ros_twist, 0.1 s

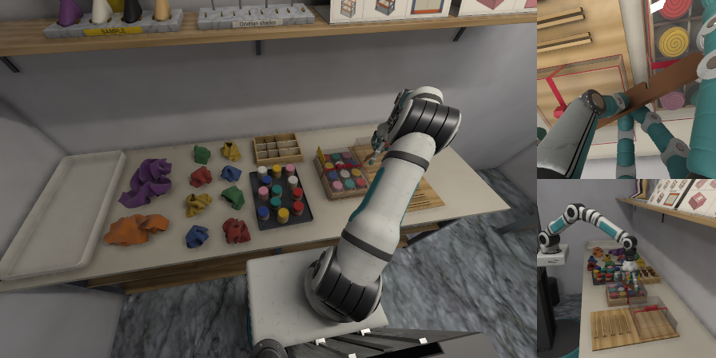R 581 -442 191, 2 -4 -100, 89 45 0, 3, tips 0 -9 147, 101 -33 139, 6 8 147, -7 7 147, -100 -33 139. Base. Camera 15 172 854, 58 -9 -81, -16 -99 0

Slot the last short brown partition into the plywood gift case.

twist: {linear: {x: 0.129, y: 0.196, z: -0.003}, angular: {x: -0.06, y: 0.01, z: 0.56}}
gripper: {position: 0.000}
thumb: {thumb_x: 0.000, thumb_y: 0.000, thumb_z: 0.000}
index: {index_x: 0.000, index_y: 0.000, index_z: 0.000}
middle: {middle_x: 0.000, middle_y: 0.000, middle_z: 0.000}
ring: {ring_x: 0.000, ring_y: 0.000, ring_z: 0.000}
little: {little_x: 0.000, little_y: 0.000, little_z: 0.000}
cmd_vel: {linear: {x: 0.000, y: 0.000}, angular: {z: 0.00}}
